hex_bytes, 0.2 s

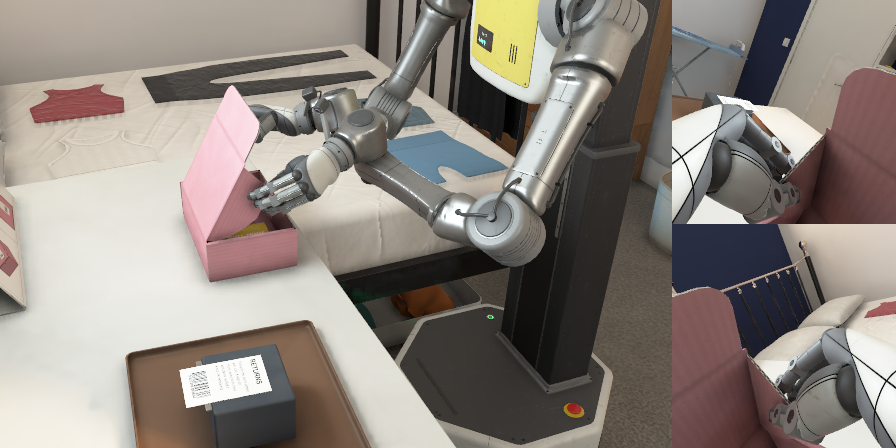R -206 648 1394, -70 48 -52, -65 -15 74, 0, tips 18 47 133, 25 65 136, 7 59 135, -11 52 129. L -127 647 1186, -87 48 -8, -1 14 99, 0, tips 17 -43 134, 26 -60 137, 7 -56 136, -11 -47 129. Base. Camera 1578, 0 51 86, 100 -1 0

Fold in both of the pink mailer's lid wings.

7427EF7F77E38BA7C9FFF7F87E48128048208117F780D7F88008008007548267EE8438CE83AFFE800800800800800800800800800800800800800800800
